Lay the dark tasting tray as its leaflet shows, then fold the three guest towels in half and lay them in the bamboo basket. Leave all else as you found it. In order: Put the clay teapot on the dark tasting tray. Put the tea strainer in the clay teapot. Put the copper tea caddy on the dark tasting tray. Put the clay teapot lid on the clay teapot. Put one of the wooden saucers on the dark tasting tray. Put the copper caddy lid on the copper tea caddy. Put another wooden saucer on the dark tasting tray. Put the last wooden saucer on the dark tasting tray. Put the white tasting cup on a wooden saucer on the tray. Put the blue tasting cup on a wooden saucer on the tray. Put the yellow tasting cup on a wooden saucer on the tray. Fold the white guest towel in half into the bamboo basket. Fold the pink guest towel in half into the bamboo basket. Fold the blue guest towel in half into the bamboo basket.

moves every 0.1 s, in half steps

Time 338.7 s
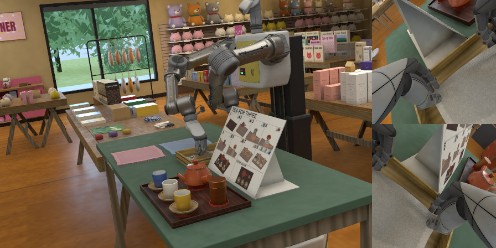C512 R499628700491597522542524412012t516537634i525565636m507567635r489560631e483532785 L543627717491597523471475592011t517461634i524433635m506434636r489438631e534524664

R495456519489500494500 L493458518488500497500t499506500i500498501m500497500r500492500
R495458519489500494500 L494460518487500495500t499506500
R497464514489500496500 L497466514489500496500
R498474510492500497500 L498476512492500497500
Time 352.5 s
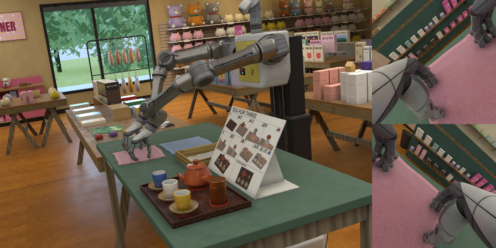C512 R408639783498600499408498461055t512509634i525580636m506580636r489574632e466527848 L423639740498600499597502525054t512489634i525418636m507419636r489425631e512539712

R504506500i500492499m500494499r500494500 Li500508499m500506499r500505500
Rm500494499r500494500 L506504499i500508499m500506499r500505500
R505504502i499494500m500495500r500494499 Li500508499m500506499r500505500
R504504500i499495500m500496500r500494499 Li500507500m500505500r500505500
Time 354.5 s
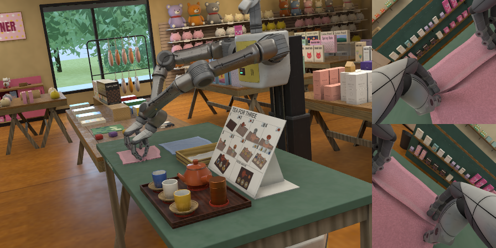C512 R408639783497600499408497461028t512512634i525557635m507556637r489551632e466527848 L423639740498600499597502525002t516464631i521446632m506446633r489445631e512539712

Rt505543489i495478491m499489493 Lt503471488i499519493m499512496
Rt505543486i494478490m499487494 Lt503469487i499520492m500513495
Rt503534487i495482490m499487494 Lt503468486i496521491m500513495
R502504499t504535486i495482490 L506506499t504466485i495521490
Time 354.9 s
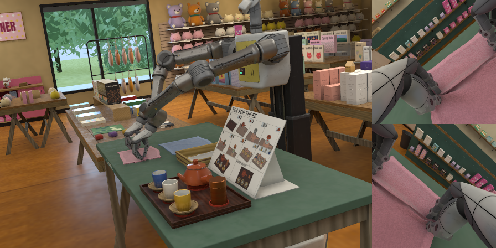C512 R409639783497600499408497461003t515530633i523547633m508551634r489551632e466527848 L423639740498600499597503525000t516465632i524450634m505449635r489449631e512538712

Rt504537485 Lt504464484i495521489m500512494
R503506501t504537485m499488494 Lt504463484i494520489
Rt504537485 L506506504t504463484
Rt504537484 Lt504463483
Rt504537484 Lt505463483
Rt504537484 Lt505463483
Rt504537484 L505506502t505463483
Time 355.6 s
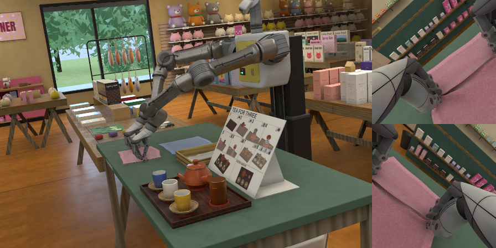C512 R409639783497600499408497461001t516532633i524548634m506551635r489551632e466527848 L423638740498600499597503526000t516464633i525450634m507449636r489449631e512538712

Rt504537484 Lt505463483
Rt504537484 Lt505463483
R502504504t504537484 Lt505463483
Rt504537484 Lt505463483
R502506504t504537484 L505504502t505463483
Rt504537484 Lt505463482
Rt504537484 L505506502t505463482
Rt504537484 Lt505463482
Rt504537484 Lt505463482
Rt504537484 Lt505463482
Rt504537484 Lt505463482
Rt504537484 Lt505463482
Rt504537484 Lt505463482
Rt504537484 Lt505463482
Rt504537484 Lt505463482
Rt504537484 Lt505463482
Rt504537484 Lt505463482
Rt504537484 Lt505463482
Rt504537484 Lt505463482
Rt504537484 Lt505463482
R502500504t504537484 L505502502t505463482
R502490506501500497500t504537484e500500504 L507494501t505463482
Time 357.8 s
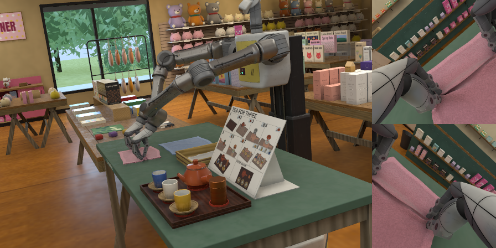C512 R409639783497600499408497461001t516532633i524548634m506551635r489551632e466527848 L423638740498600499597502526000t516464633i525450634m507449636r489449631e512538712

R502478506t504537484e500492511 L507482501501502497500t505463482
R504464505t504537484e499486513 L507468501t505463482
R505456502t504537484e501478513 L506458499t504463483
R506456499502502499500t504537484e499476503 L508458499t504463483
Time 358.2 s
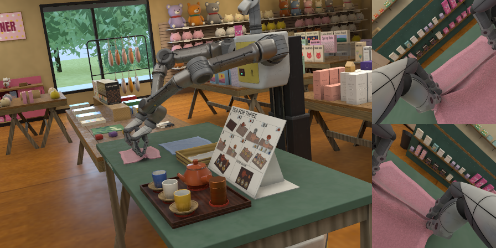C512 R409633784499600499408499461001t516532633i524548634m506551635r489551632e466523852 L424633740499600500597501525000t516463633i525450634m507448636r489449631e511533709

R504460500t504537484e498472496 L506458499t504463483
R504462498t504537483 L506462499t504465483
R502460499t504537483e501478502 L502458499t503471485
R503460501t504537483e502482510 L504462500t503471485
